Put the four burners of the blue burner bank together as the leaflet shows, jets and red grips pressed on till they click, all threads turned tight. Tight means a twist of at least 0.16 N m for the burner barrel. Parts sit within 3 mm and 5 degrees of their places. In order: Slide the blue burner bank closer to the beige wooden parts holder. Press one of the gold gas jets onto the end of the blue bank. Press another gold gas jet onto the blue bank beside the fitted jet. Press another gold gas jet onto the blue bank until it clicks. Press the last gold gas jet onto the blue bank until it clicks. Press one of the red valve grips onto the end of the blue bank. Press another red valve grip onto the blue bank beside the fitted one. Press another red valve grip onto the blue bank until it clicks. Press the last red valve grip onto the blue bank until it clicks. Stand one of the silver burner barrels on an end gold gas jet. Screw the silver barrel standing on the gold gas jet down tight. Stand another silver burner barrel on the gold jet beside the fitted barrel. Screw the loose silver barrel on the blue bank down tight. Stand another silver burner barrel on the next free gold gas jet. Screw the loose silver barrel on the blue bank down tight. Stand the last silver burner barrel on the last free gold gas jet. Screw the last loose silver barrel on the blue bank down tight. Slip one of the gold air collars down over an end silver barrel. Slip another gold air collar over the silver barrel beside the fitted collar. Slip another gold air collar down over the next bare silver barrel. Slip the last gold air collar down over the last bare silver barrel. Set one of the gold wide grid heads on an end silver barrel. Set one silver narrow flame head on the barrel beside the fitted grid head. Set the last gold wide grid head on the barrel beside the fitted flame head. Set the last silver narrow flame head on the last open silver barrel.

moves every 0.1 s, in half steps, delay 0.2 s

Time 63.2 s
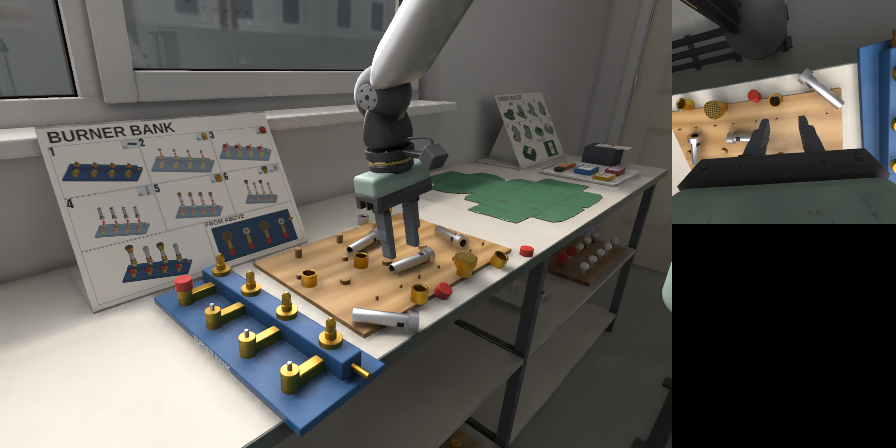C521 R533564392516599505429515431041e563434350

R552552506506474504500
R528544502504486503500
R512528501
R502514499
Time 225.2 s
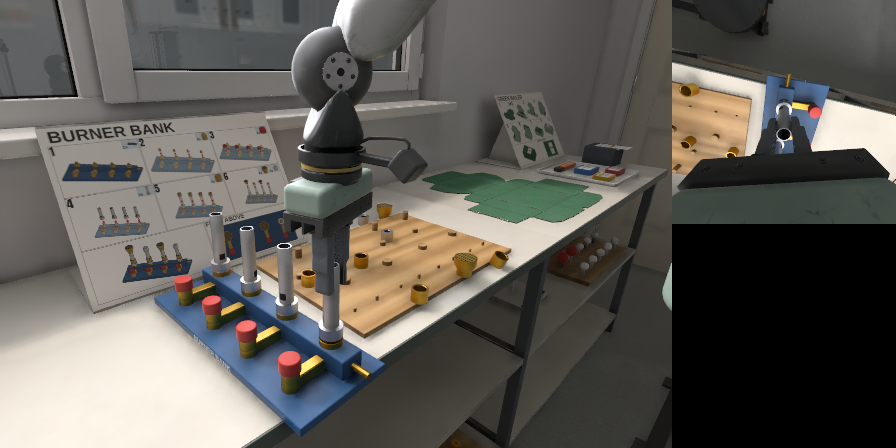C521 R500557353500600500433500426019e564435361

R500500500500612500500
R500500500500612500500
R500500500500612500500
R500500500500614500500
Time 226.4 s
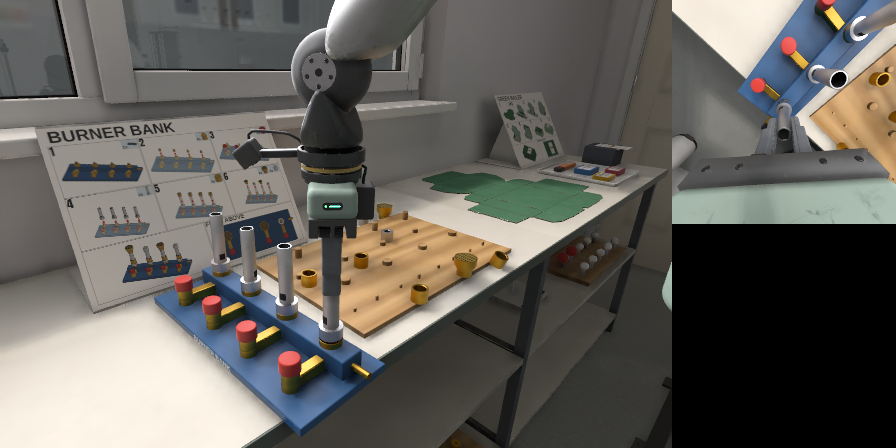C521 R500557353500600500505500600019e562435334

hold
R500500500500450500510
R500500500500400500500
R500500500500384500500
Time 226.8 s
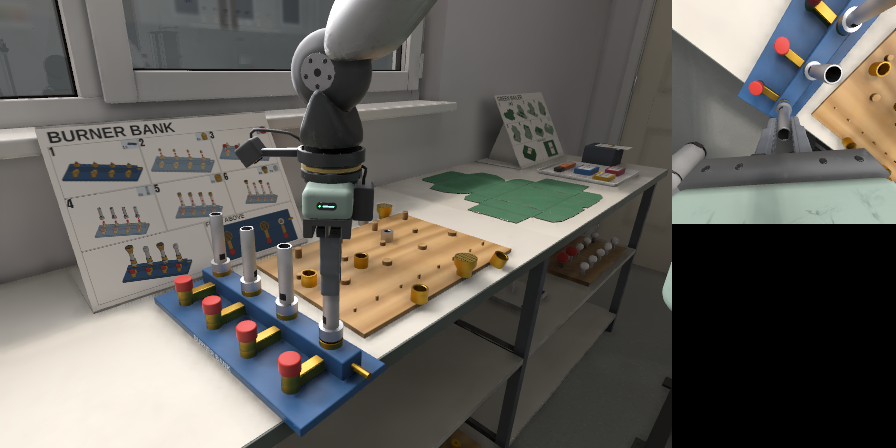C521 R500557353500600500491500600019e562435336

R500500500500382500500
R500500500500384500500
R500500500500384500500
R500500500500384500500
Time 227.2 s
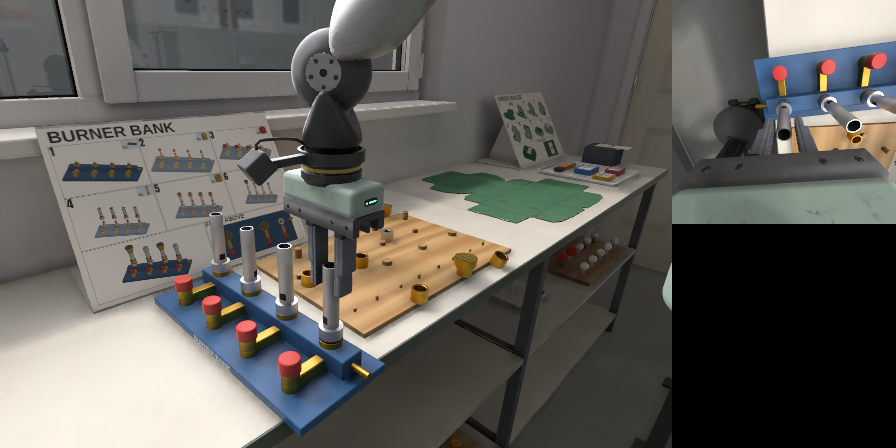C521 R500557353500600500416500555029e563434344

R500500500500384500500e504500547
R500500500500384500500
R500498500499384498500
R500500500499384498500
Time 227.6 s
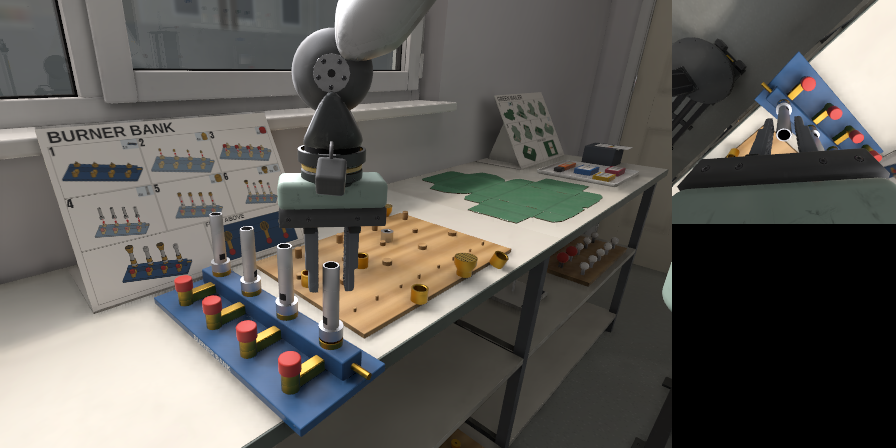C521 R500557353500600500405500469029e564434353

R500500500500384500500
R502500499500384500500
R502502499500384500500e503510547
R501502502500386500500
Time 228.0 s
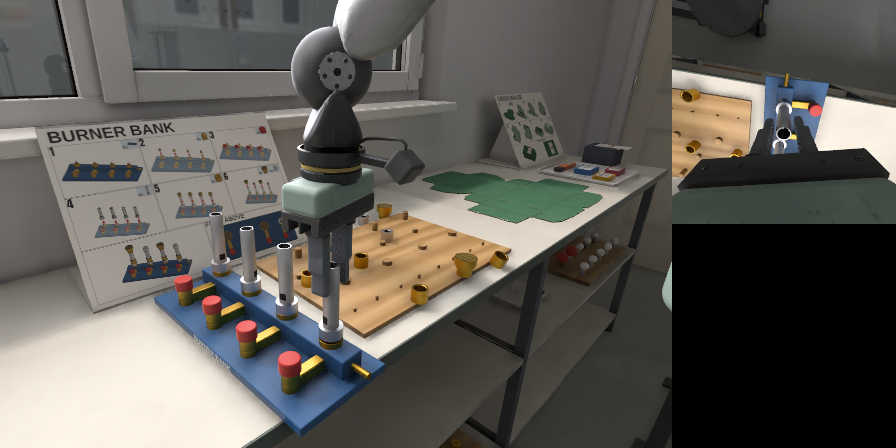C521 R500557353500600500466500406029e564435362

R499500503500386500500
R499500498500384500500
R500500500500384500500
R500500500500384500500e503520547
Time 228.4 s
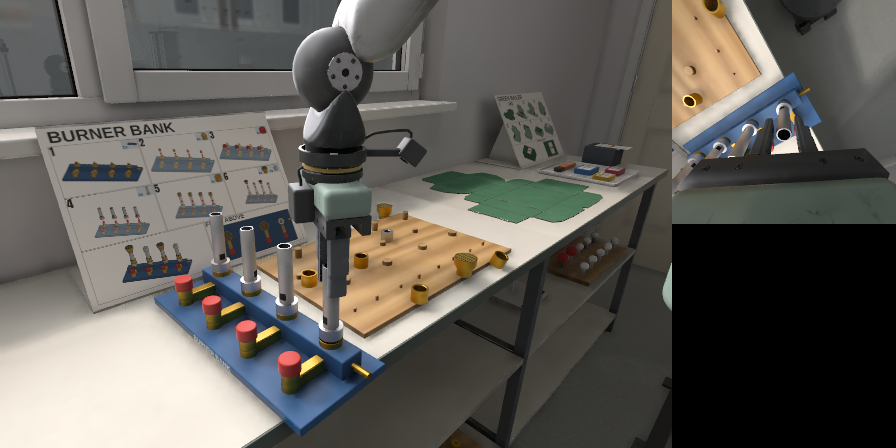C521 R500557353500600500552500414029e565438372

R500500500500384500500
R500500500500384500500
R500500500500384500500
R500502500500384500500e501528544
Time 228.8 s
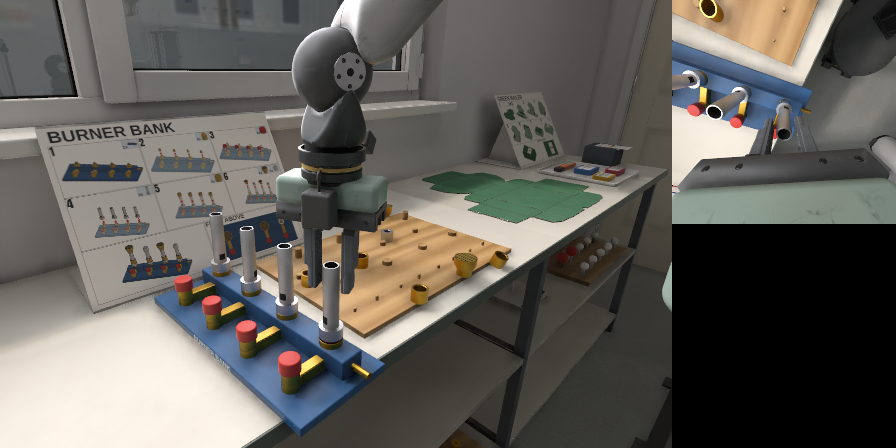C521 R500557353500600500599500487029e565442381

R500500500500392500471
R500500500500434500500
R500500500500478500500
hold
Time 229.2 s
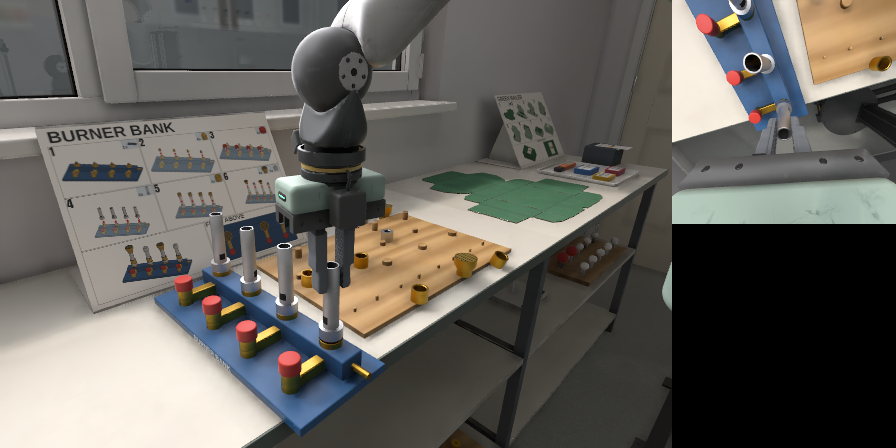C521 R500557353500600500582500557019e566447389

R500500500500510500500
R500500500500552500500
R500500500500594500500e499480470
R500502500500612500500
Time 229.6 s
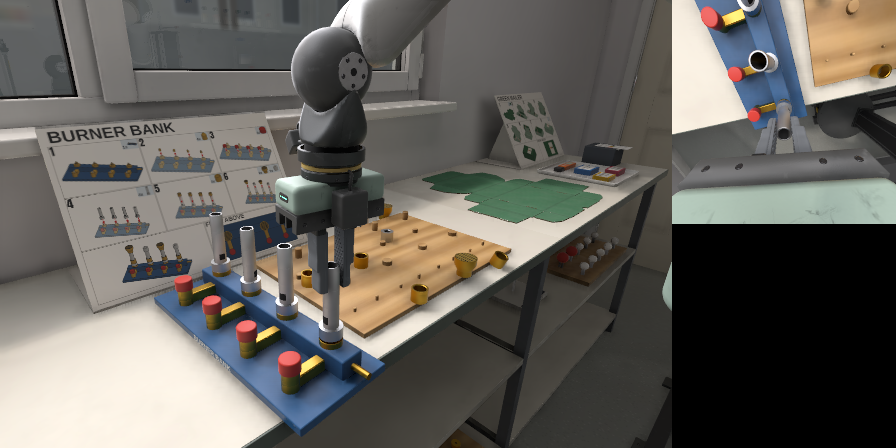C521 R500557353500600500590500543019e566446387

R500502500500616500500
R500502500500618500500
R500502500500616500500e496482460
R500500500502616499500
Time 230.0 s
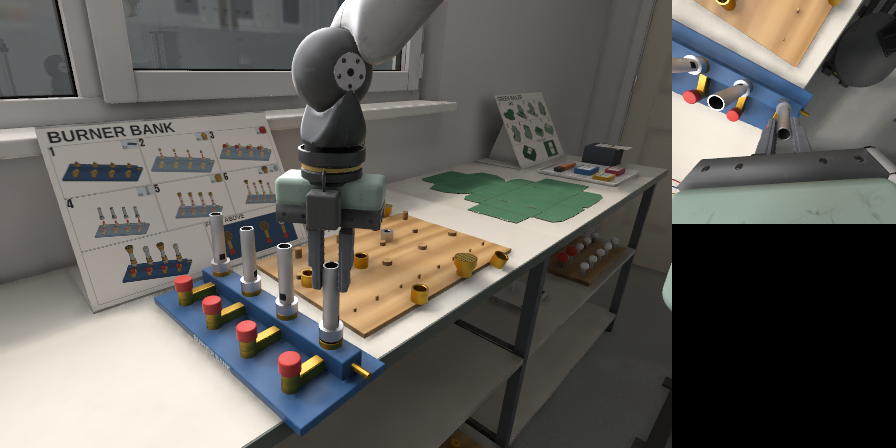C521 R500557353500600500591500458019e565440378

R500500500500616500500
R500500500500616500500
R500500500500616500500e497488461
R500500500500616500500
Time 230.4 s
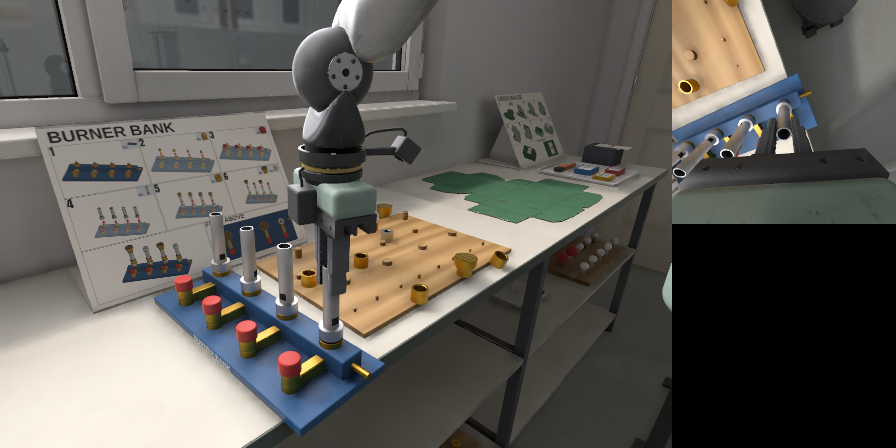C521 R500557353500600500524500403019e565437368

R500500500500616500500
R500500500500616500500
R500500500500616500500
R500500500500616500500e496496464
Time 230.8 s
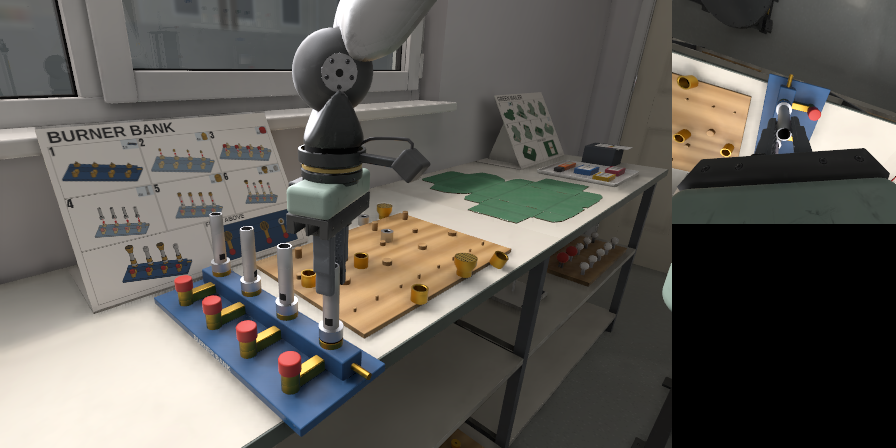C521 R500557353500600500439500421019e564434359

R500500500500616500500
R500500500500616500500
R500500500500616500500
R500500500500616500500
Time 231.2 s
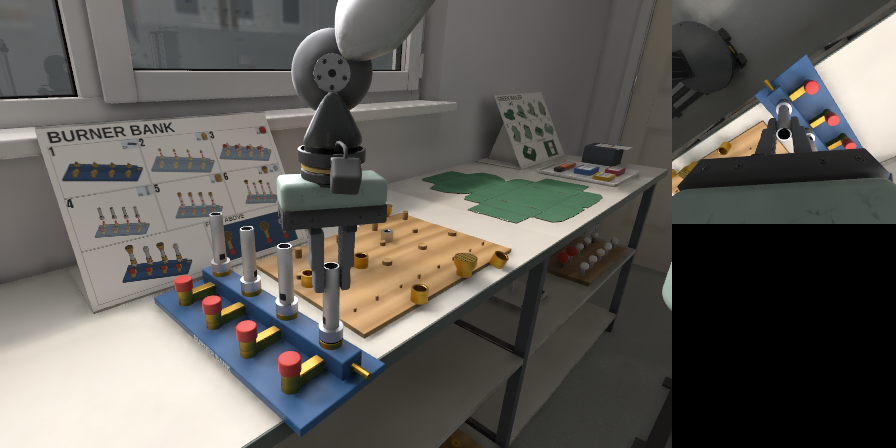C521 R500557353500600500400500499019e563434350

R500500500500616500500
R500500500500616500500e498504468
R500500500500608500500
R500500500500566500500
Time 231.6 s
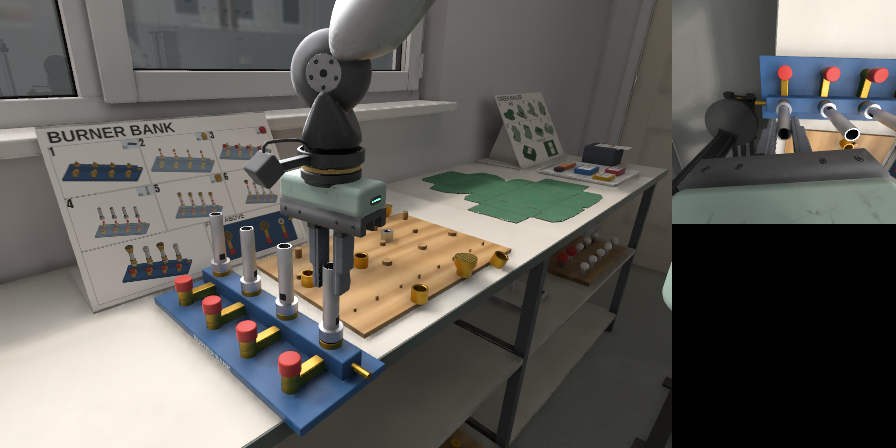C521 R500557353500600500437500577019e563434341

R500500500500522500500
hold
hold
R500500500500450500510
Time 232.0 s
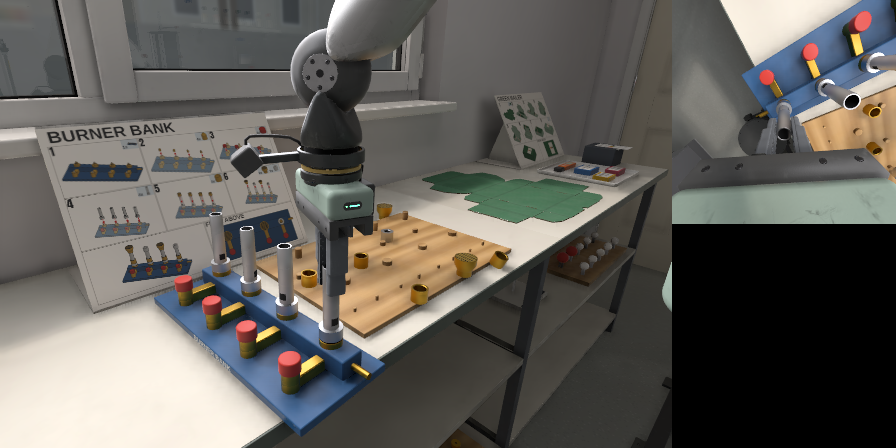C521 R500557353500600500462500593019e563435338

R500500500500400500500
R500500500500384500500
R500500500498384501500
R500500500498384501500e503498547
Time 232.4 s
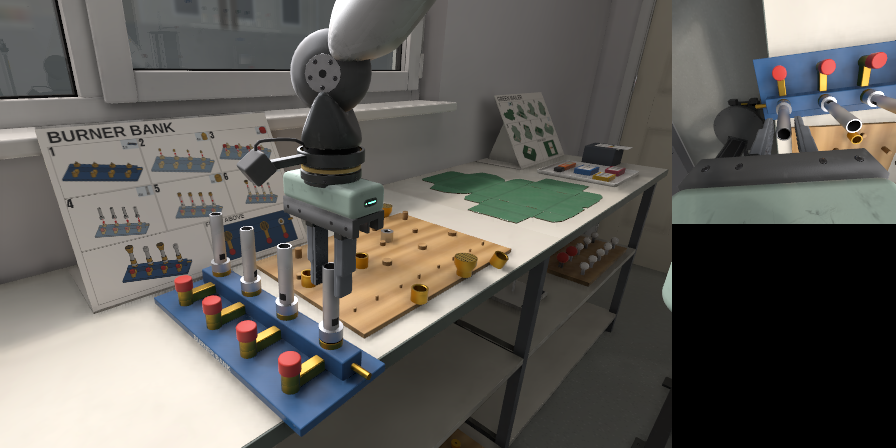C521 R500557353500600500416500555029e563434344

R500500500500384500500
R500500500500384500500
R500500500500384500500
R500500500500386500500e504506545
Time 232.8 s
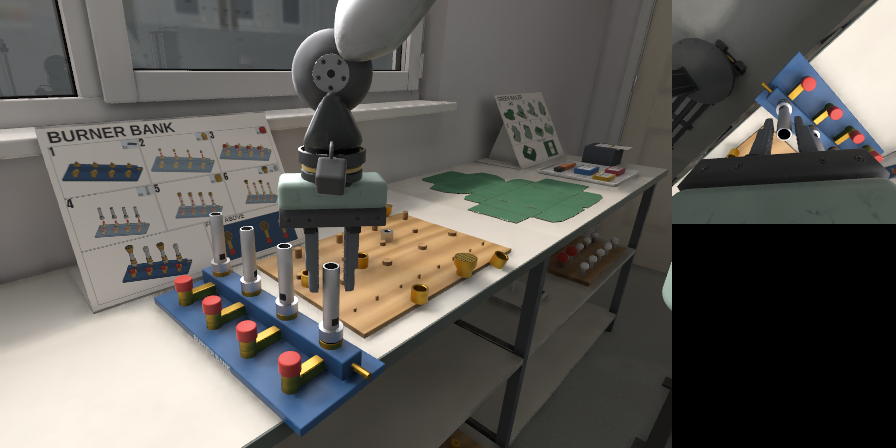C521 R500557353500600500405500468029e564434353

R500500500500384500500
R501500502500384500500
R500500500500384500500
R499502498500384500500
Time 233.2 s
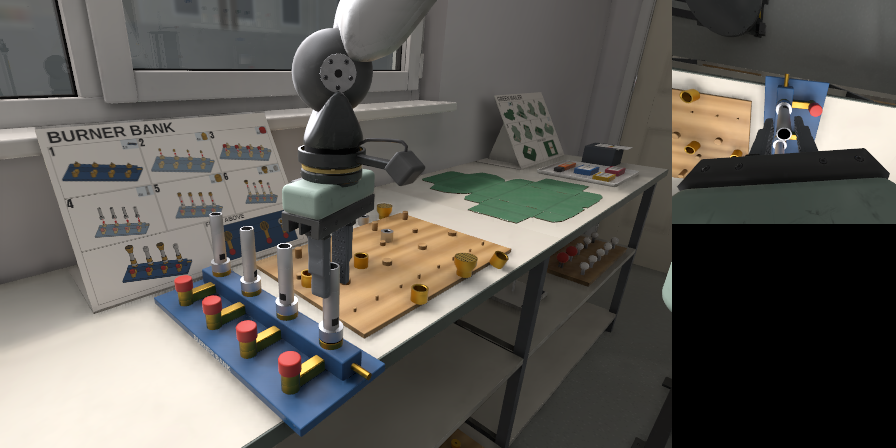C521 R500557353500600500465500406029e564435362

R500500500500384500500e500514547
R500500500500384500500
R500500500500384500500
R502500499500384500500
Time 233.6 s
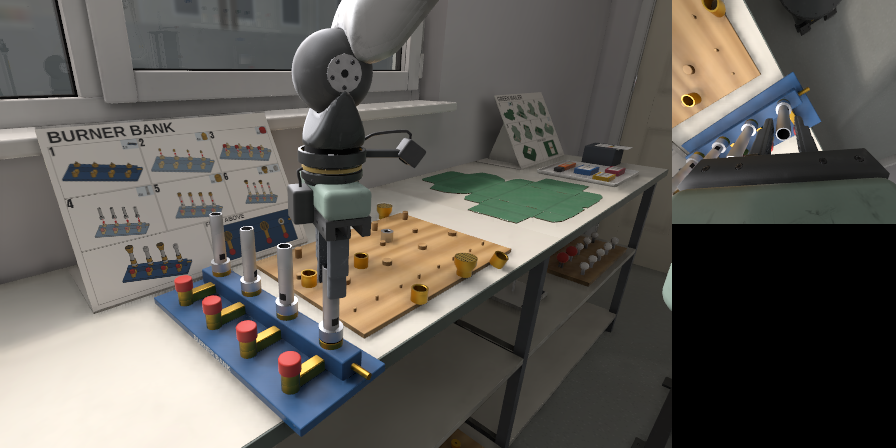C521 R500557353500600500552500414029e565438372

R500500500500384500500e504524545
R500502500500384500500
R498500501500384500500
R500500500500384500500
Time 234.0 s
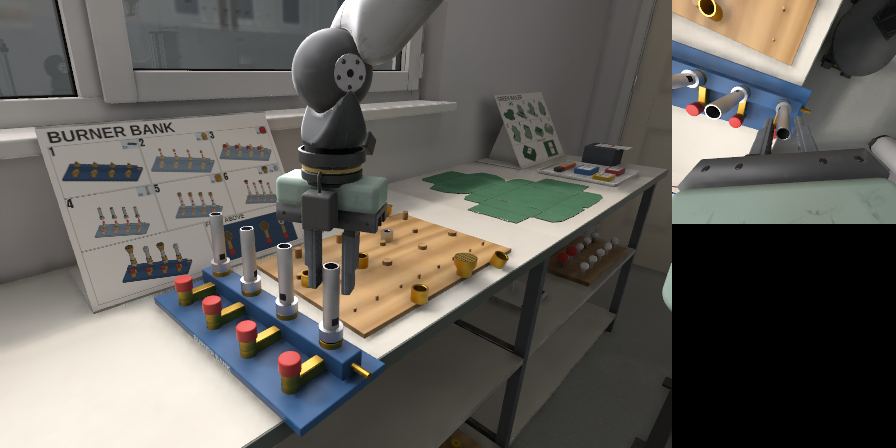C521 R500557353500600500599500487029e565443382

R501500502500392500471e502526541
R500500500500434500500
R500502500500478500500
hold
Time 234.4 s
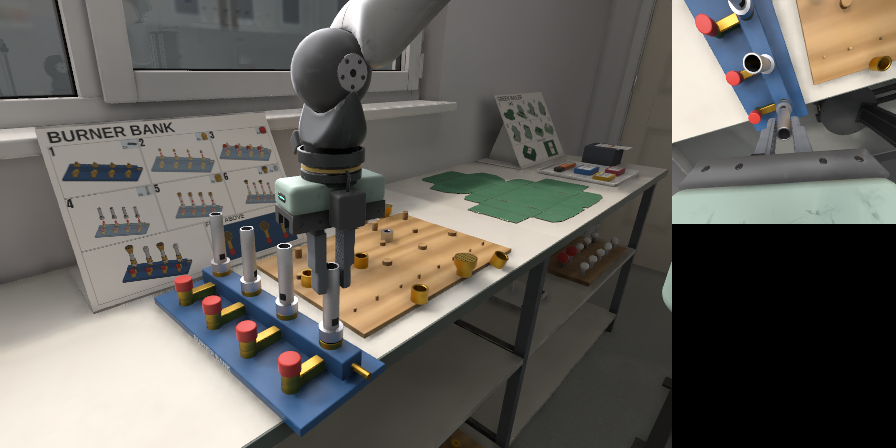C521 R500557353500600500582500557019e566448389

R500502500500510500500
R500502500500550500500
R500502500500594500500
R500502500500614500500e498476463
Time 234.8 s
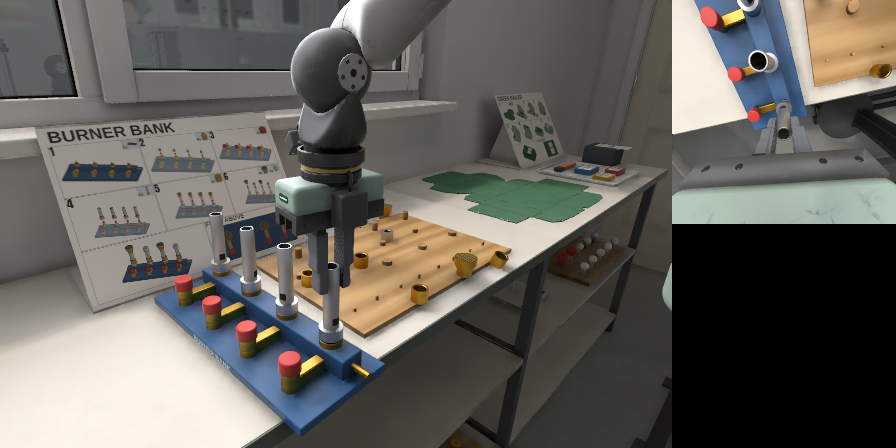C521 R500557353500600500590500544019e565446387

R500502500500616500500
R500502500500616500500
R500502500502616499500
R500502500502616499500e497482457
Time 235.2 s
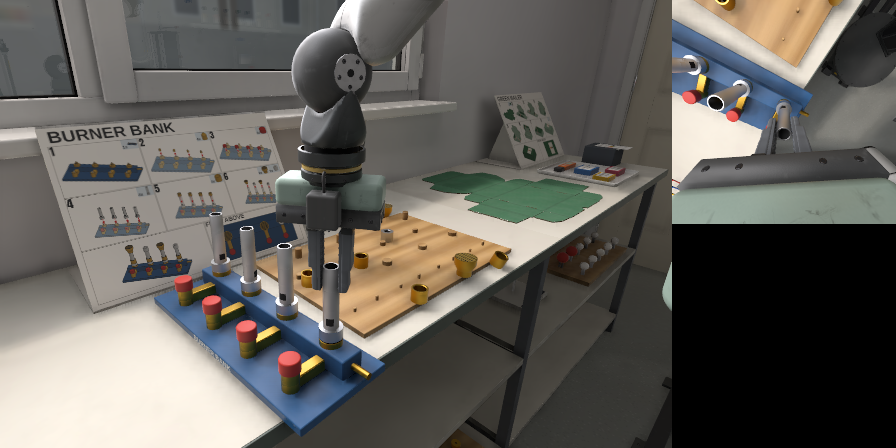C521 R500557353500600500591500458019e565441378

R500502500500616500500
R500502500500616500500
R500502500500618500500
R500502500500618500500e496490460
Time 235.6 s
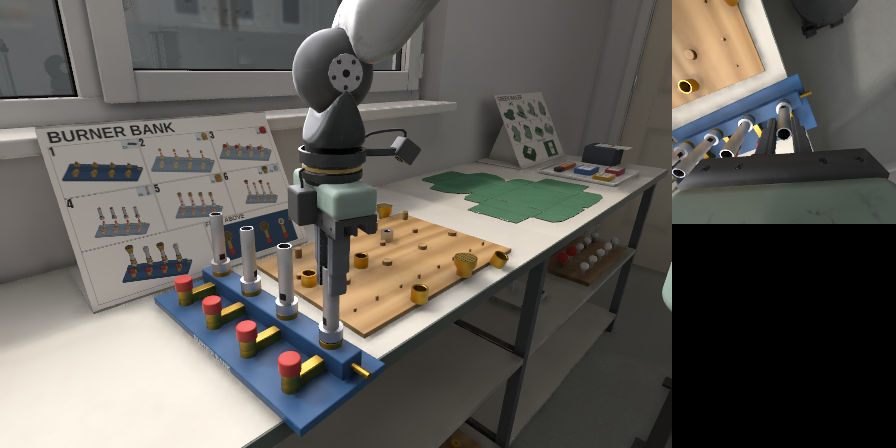C521 R500557353500600500524500403019e565437369

R500502500500616500500
R500502500499616498500
R500502500499616498500
R500502500500616500500
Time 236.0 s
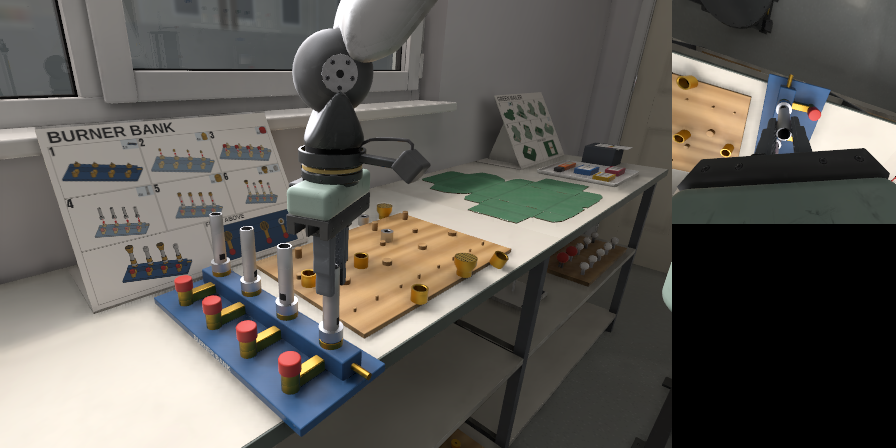C521 R500557353500600500438500421019e564435359

R500502500500616500500e496498464
R500502500500616500500
R500502500500614500500
R500502500500616500500
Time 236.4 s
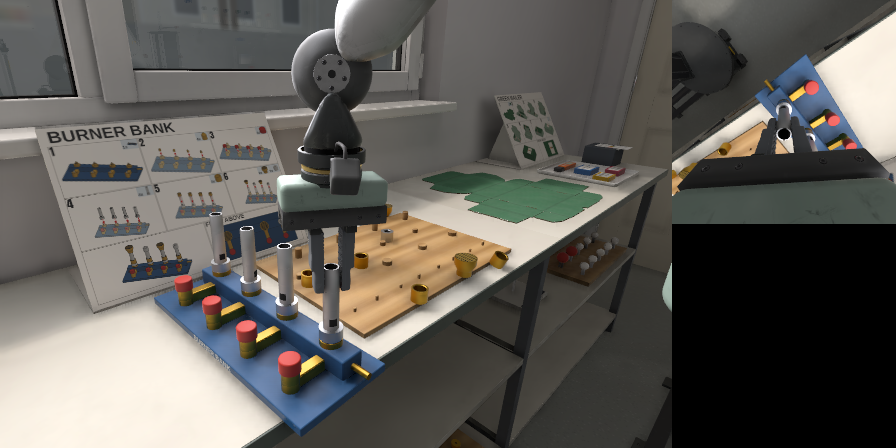C521 R500557353500600500400500499019e563434350

R500502500500616500500
R500502500500616500500e496502464
R500502500500616500500
R500502500500616500500
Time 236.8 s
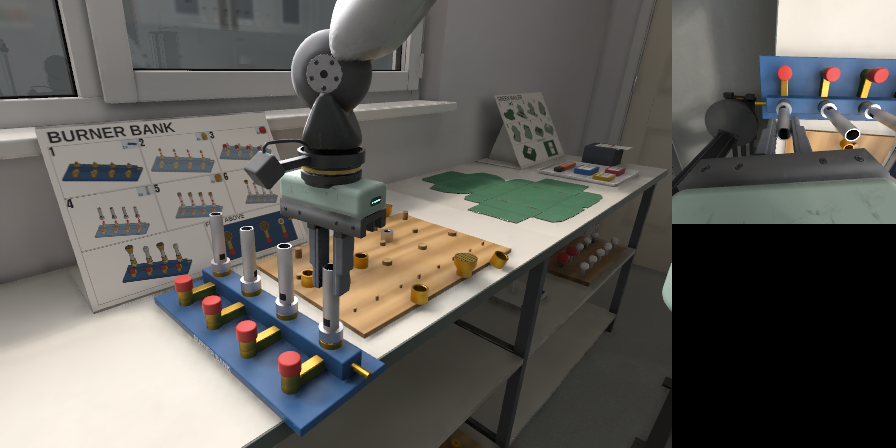C521 R500557353500600500437500577019e563434341

R500502500500608500500
R500502500500566500500
R500500500500522500500
hold
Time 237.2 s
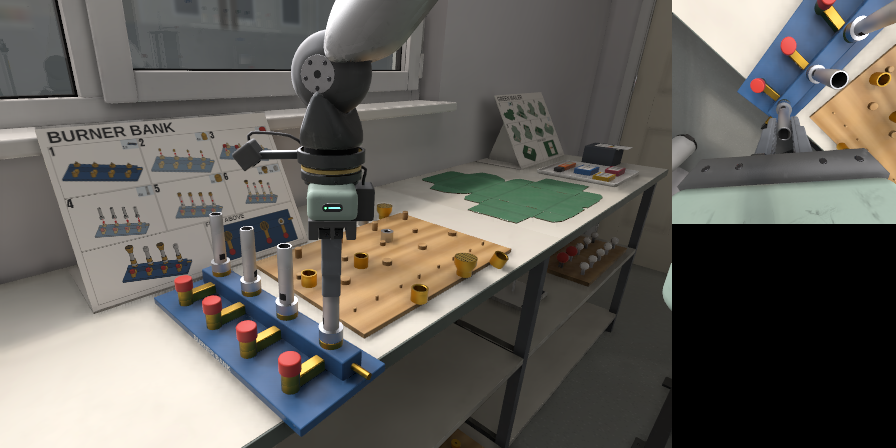C521 R500557353500600500505500600019e562436333

hold
R500502500500452500510
R500502500500406500500
R500500500500392500500
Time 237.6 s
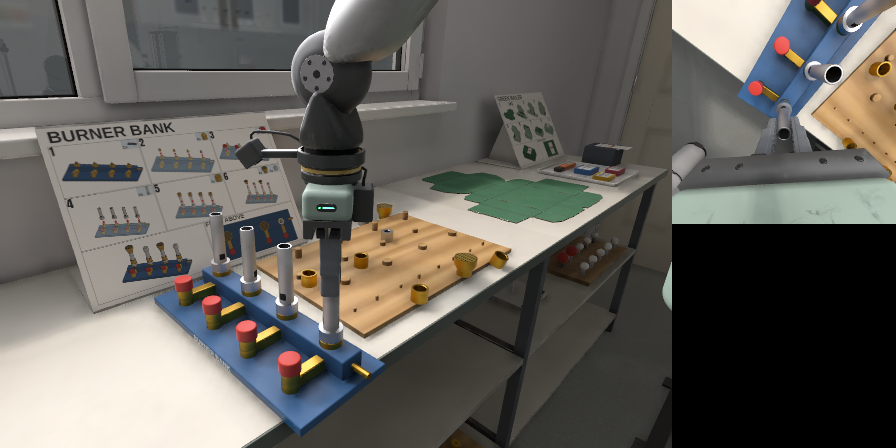C521 R500557353500600500491500600029e562435334

R500498500500390500500
R500500500500390500500
R500500500500392500500
R500500500500392500500
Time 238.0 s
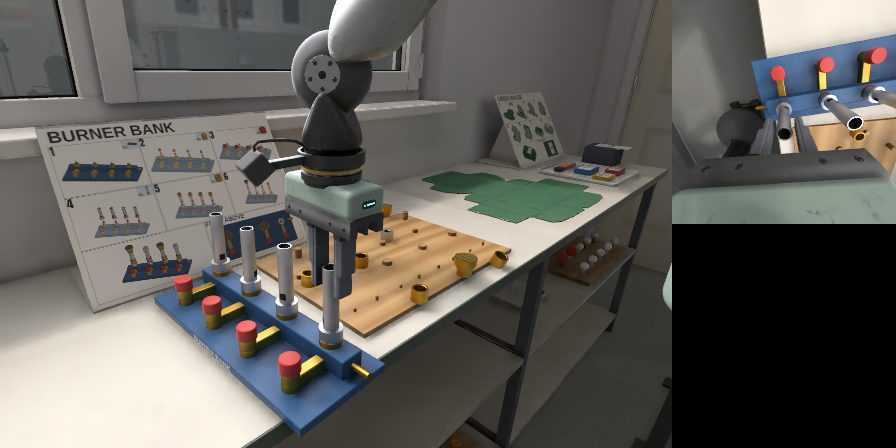C521 R500557353500600500420500560029e563434342

R500500500500392500500
R500500500499390498500e504502547
R500500500499390498500
R501500502500392500500
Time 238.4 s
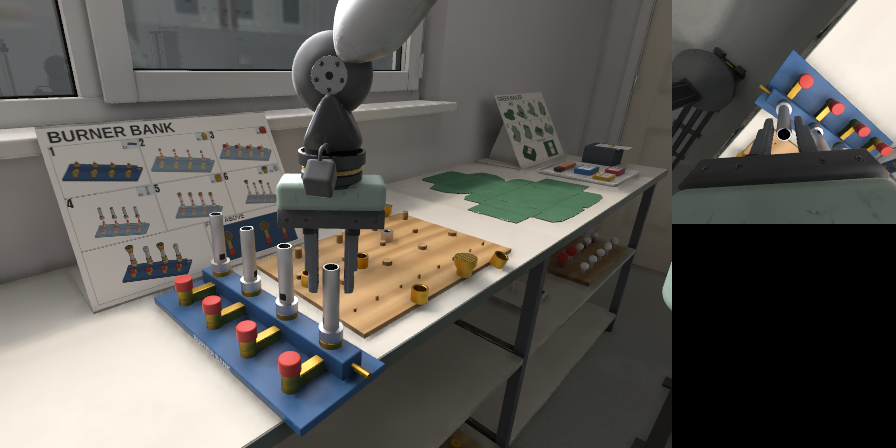C521 R500557353500600500402500480029e563434351

R500500500500392500500
R500500500500392500500
R500500500500392500500
R502500499499390498500e502510546
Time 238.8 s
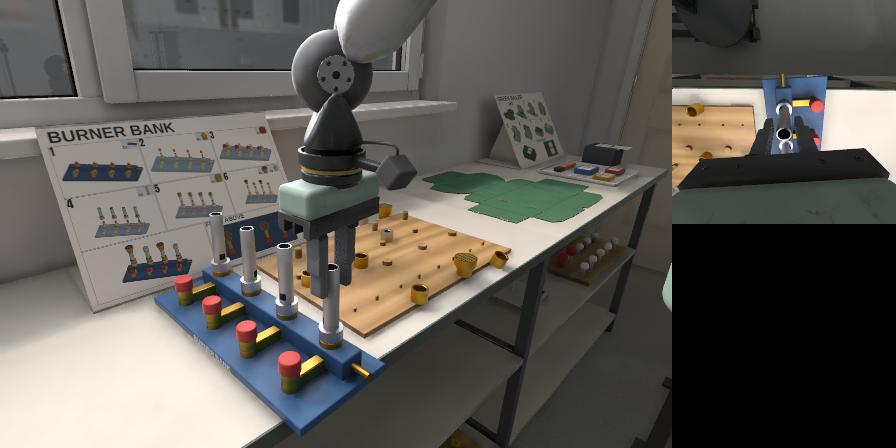C521 R500557353500600500449500414029e564435359

R500502500499392498500
R498502501500392500500
R501500497500390500500
R500500500500392500500e504514545
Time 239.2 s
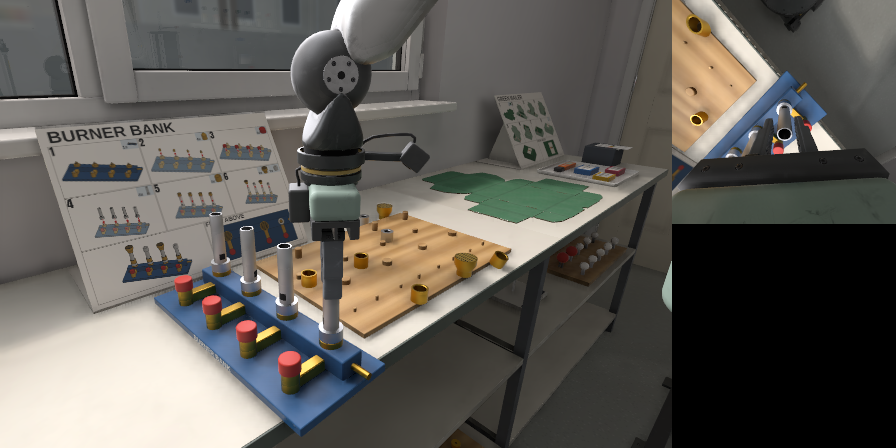C521 R500557353500600500531500405029e564437368

R501500502500392500500
R500500500500392500500
R499500498500400500471
R500500500500438500500
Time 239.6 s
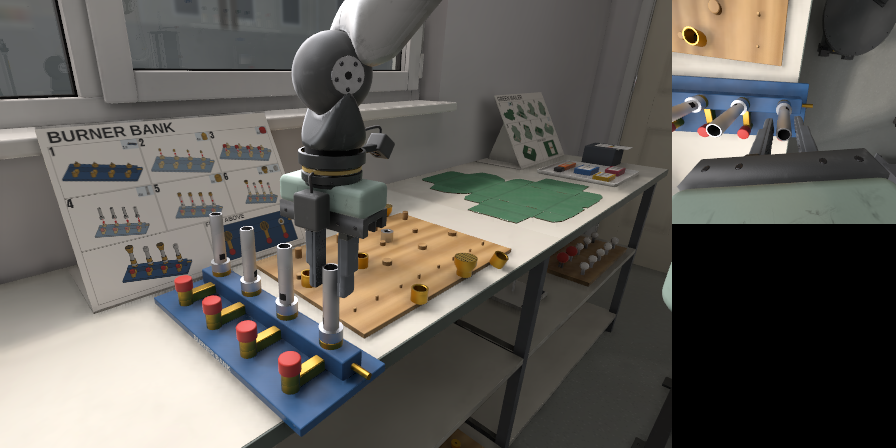C521 R500557353500600500591500459029e565440377

R501500502500480500500
hold
R500500500500508500500
R500500500500548500500
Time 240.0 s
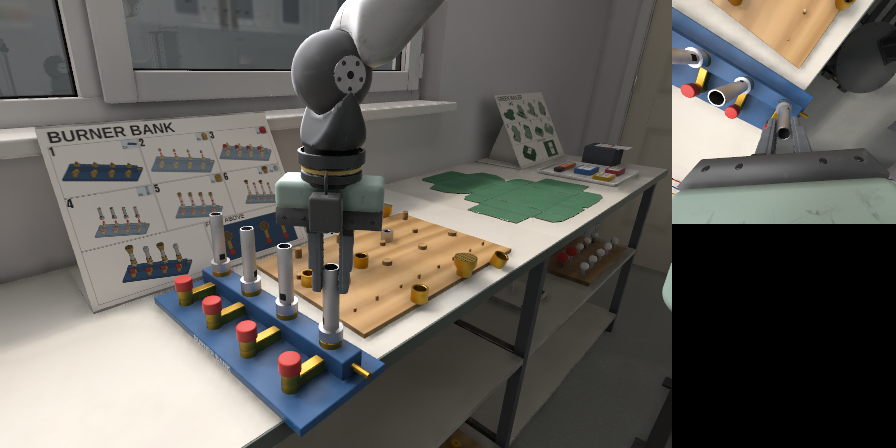C521 R500557353500600500599500486019e565442380

R500502500500590500500e498486472
R501502502500608500500
R501502502500610500500
R500502500500610500500
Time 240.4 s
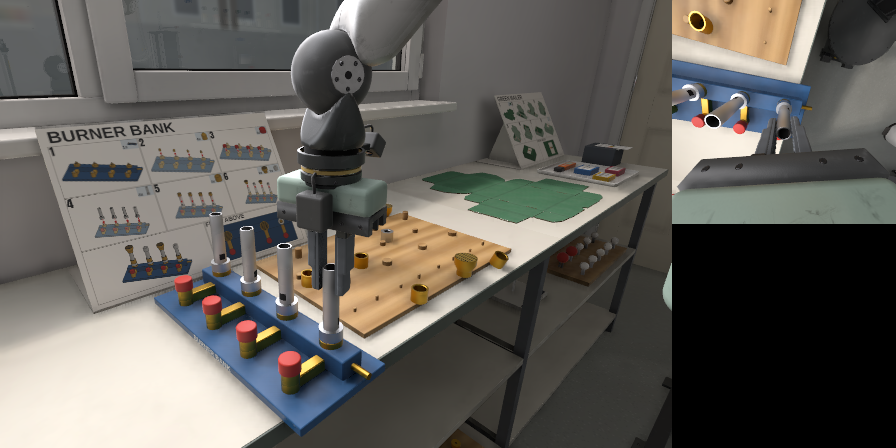C521 R500557353500600500576500435019e565439374

R502502499500610500500
R502500499500610500500
R502500499500610500500e499492465
R502500499500610500500
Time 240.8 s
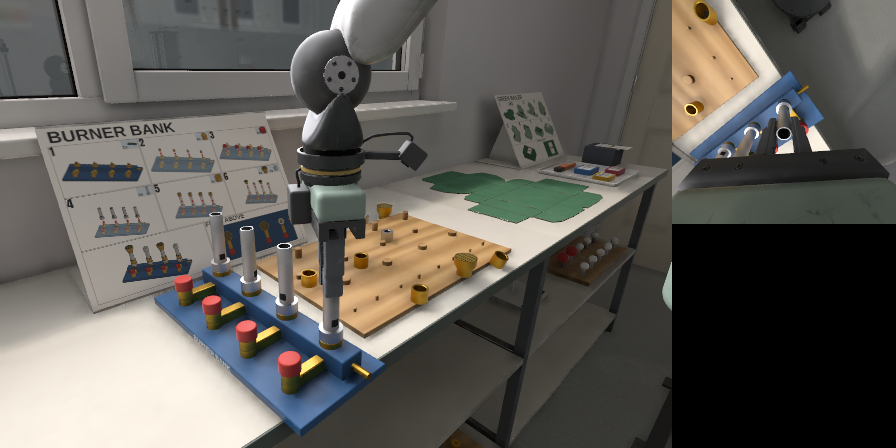C521 R500557353500600500501500400019e564436365

R502500499500610500500
R502500499500610500500
R502500499500610500500
R502500499500610500500
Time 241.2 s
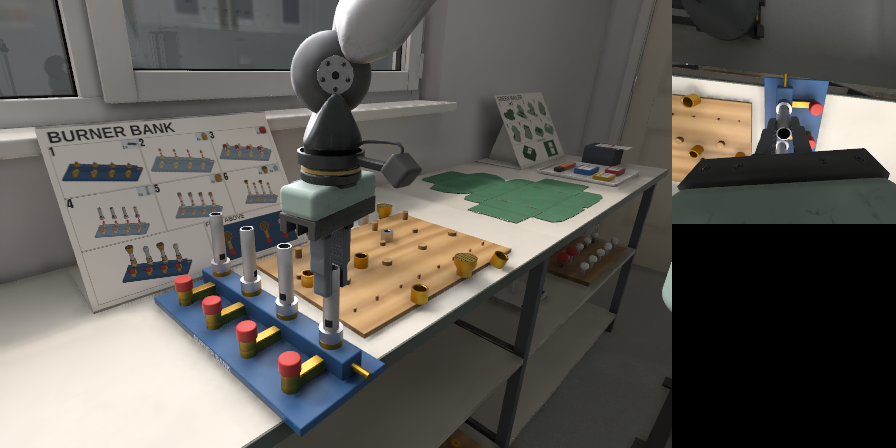C521 R500557353500600500425500433019e564435356

R502500499500610500500e497498466
R501500497500610500500
R499500498500610500500
R499500498500610500500
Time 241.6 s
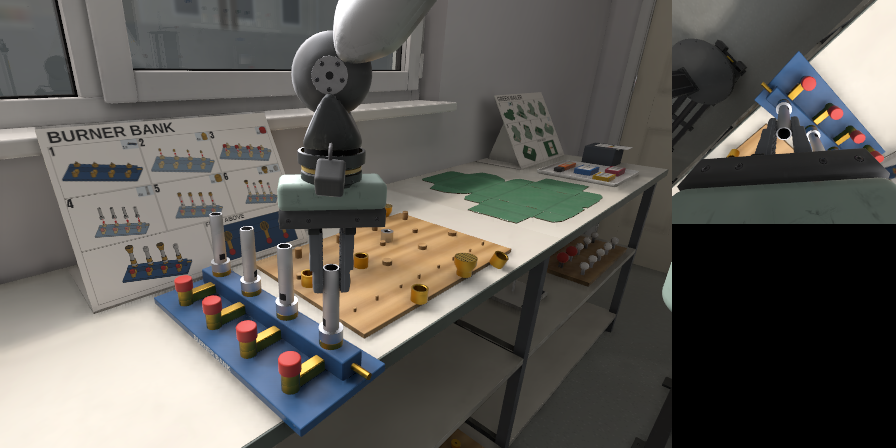C521 R500557353500600500401500512019e563434348

R499500498500610500500
R499500498500610500500e496504464
R500500500500610500500
R500500500500612500500
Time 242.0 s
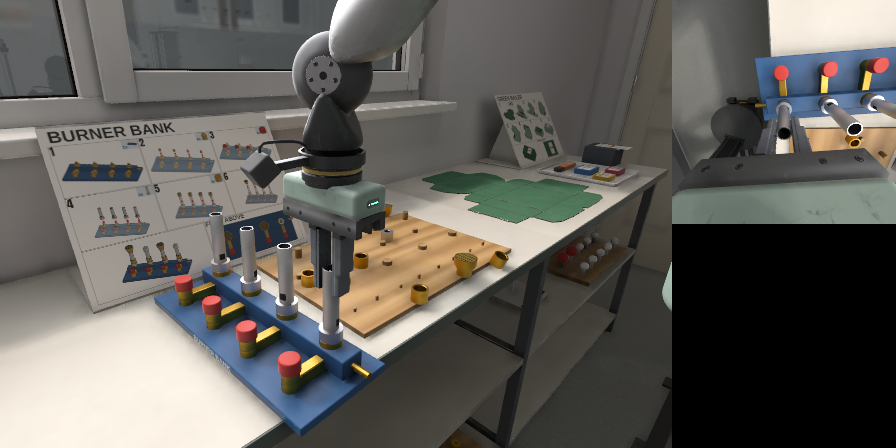C521 R500557353500600500443500582020e562435339

R500500500500604500500e496514449
R500500500500566500500
R500500500500524500500
hold
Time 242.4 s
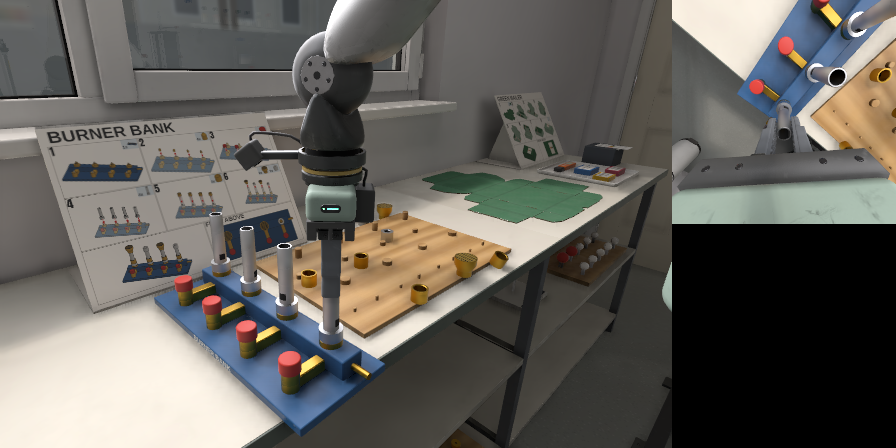C521 R500557353499600500509500600020e562436330

hold
R500500500499500498513
hold
hold
hold
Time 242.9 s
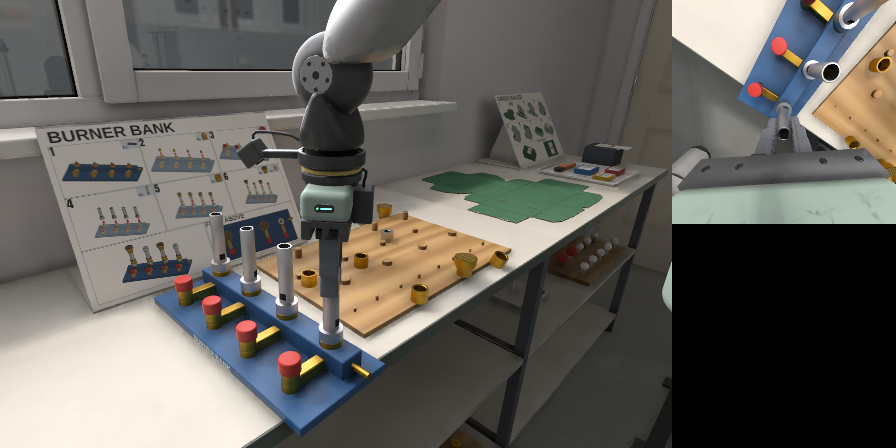C521 R500557353500600500511500599032e562437330

R500492500e504498489
R500478500e510494480
R501452502e523482483
R499424507e535468494
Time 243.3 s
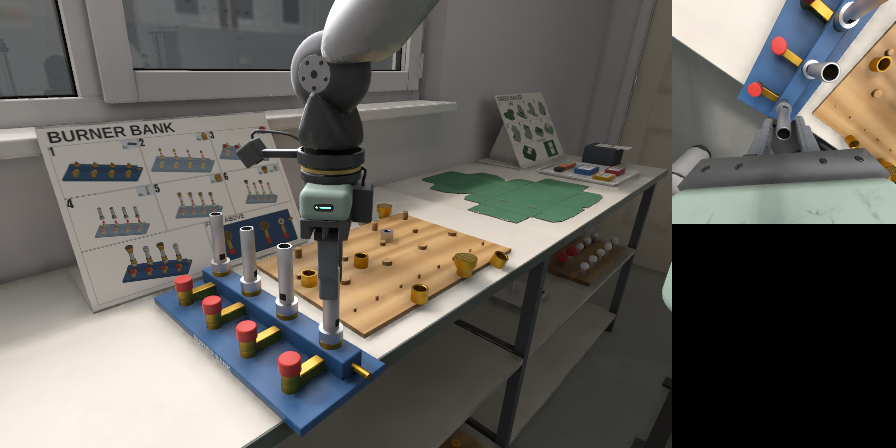C521 R500556353500600500511500599032e563436328

R493418532
R487436570500502500500
R480466598500502500510
R477492610500502500500
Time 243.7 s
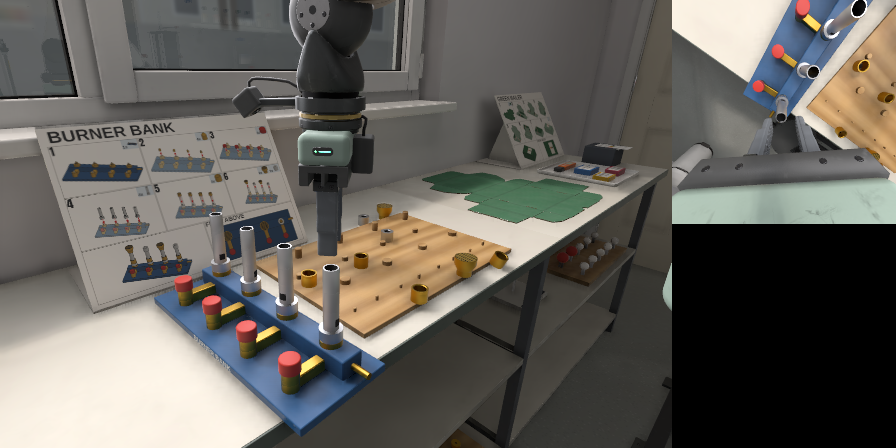C521 R499541358500600500511500599032e568431331

R476518609
R477538606
R482556597
R483572586501502502500
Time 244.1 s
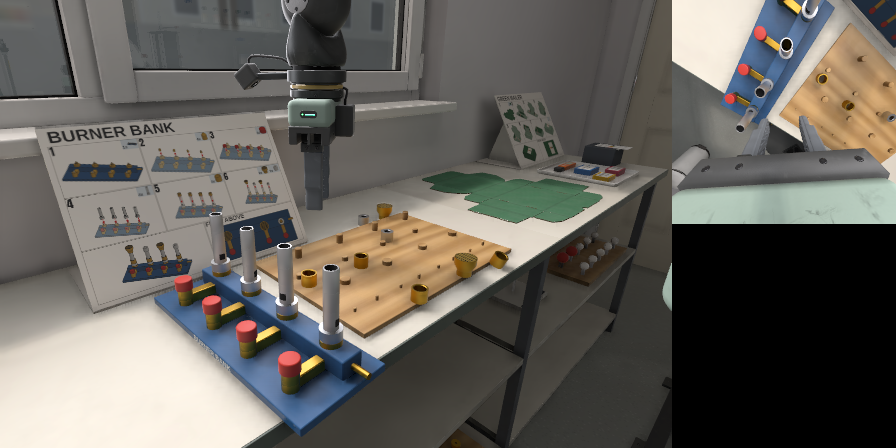C521 R494541382500600499512501599042e559438342

R484586569
R489596552
R494594534
R497582517
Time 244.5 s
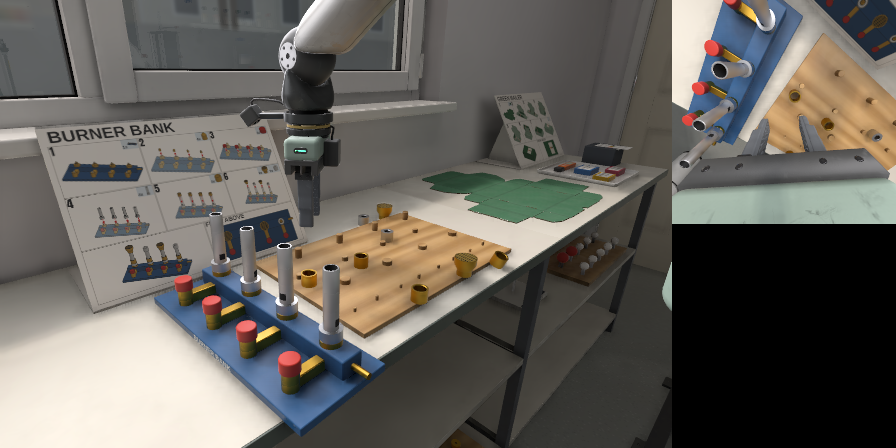C521 R490558400500600500513500599042e549452353

R497560508
R499540503
R500520500
hold
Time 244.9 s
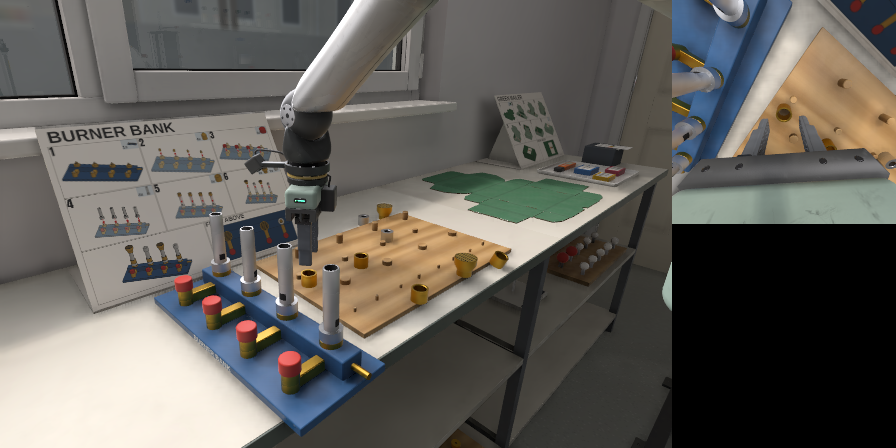C521 R490574403500600500513500599042e544461357

hold
R500500500
hold
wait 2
R500510500
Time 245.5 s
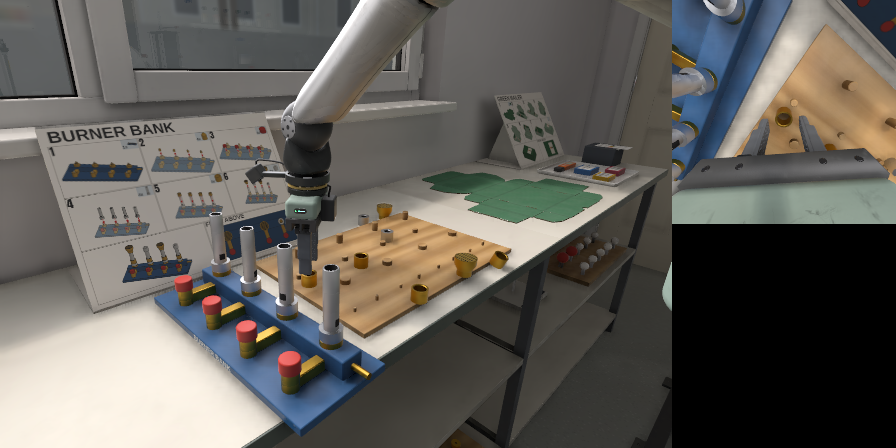C521 R490576403499600500513500599042e544461357

R500520500
R500528500
R498528501e494518510
R499524498e495514509
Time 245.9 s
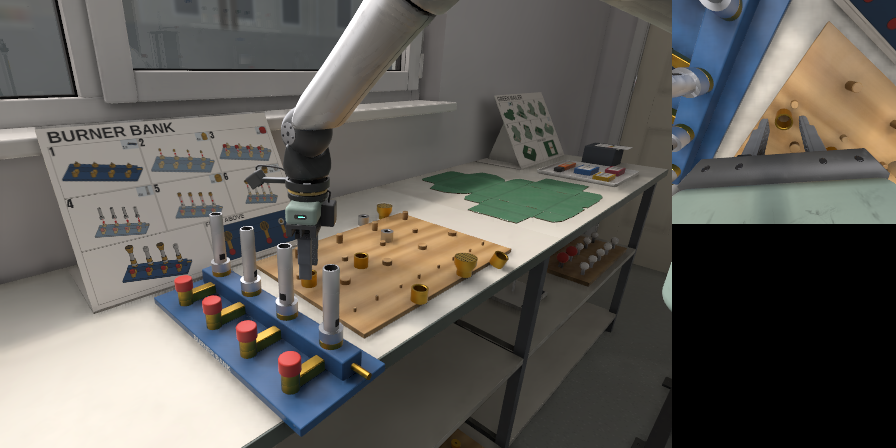C521 R490580403500600500513500599042e543464358

R499516498e497508504
Re498504501
hold
hold
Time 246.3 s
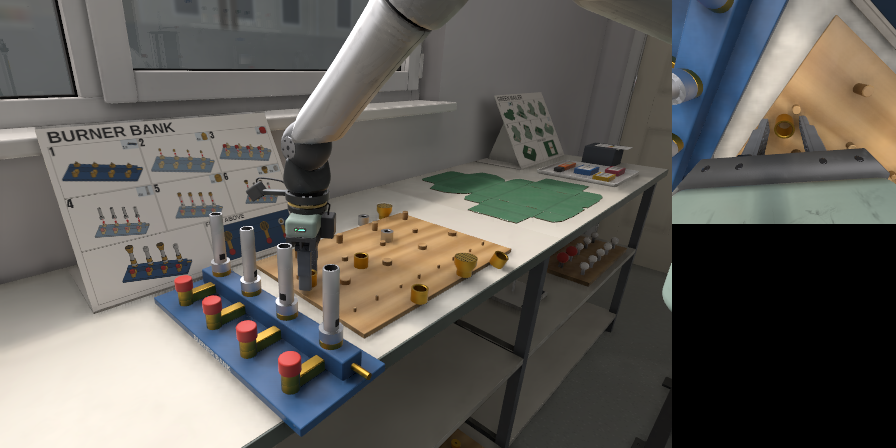C521 R489583403499600500513500599042e542466359

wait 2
R500500500500500500460
R500500500500500500460
R500500500500500500473
hold
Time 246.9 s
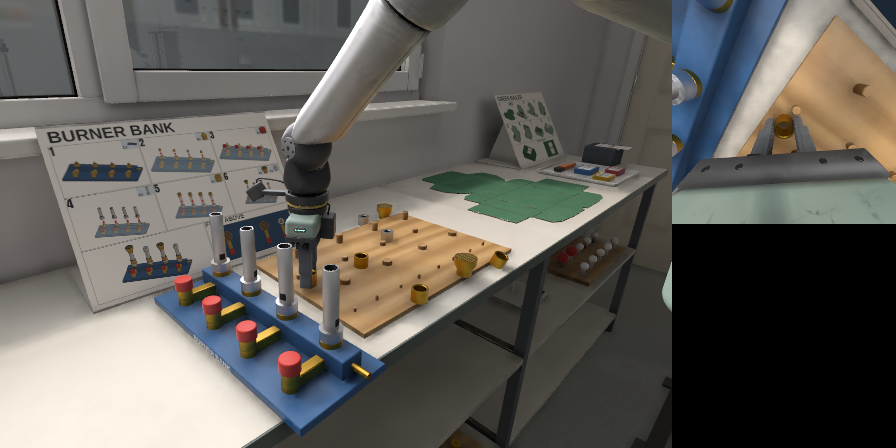C521 R489583403499600500513500599026e542466359

R500492500
R500476500
R496448500500496500500
R488416497499490498500
R472398493499478498500
